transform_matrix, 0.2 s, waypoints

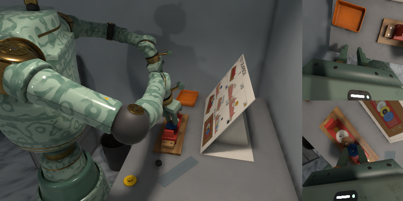R 495 -46 88, 26 22 -94, 64 -77 0, 28. L 509 240 131, 33 0 -94, -41 -90 -14, 28. Base. Camera 349 -767 623, 8 86 -51, 99 -12 -6
right matrix: 0.726 0.637 0.258 0.495 0.599 -0.771 0.216 -0.046 0.336 -0.002 -0.942 0.088; gripper: 0.028
left matrix: 0.851 -0.406 0.335 0.509 -0.430 -0.903 -0.003 0.240 0.303 -0.141 -0.942 0.131; gripper: 0.028
base: 0.000 0.000 0.000

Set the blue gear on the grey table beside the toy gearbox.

right matrix: 0.726 0.637 0.258 0.495 0.599 -0.771 0.217 -0.046 0.337 -0.003 -0.941 0.079
left matrix: 0.850 -0.406 0.335 0.509 -0.430 -0.903 -0.003 0.240 0.304 -0.141 -0.942 0.131
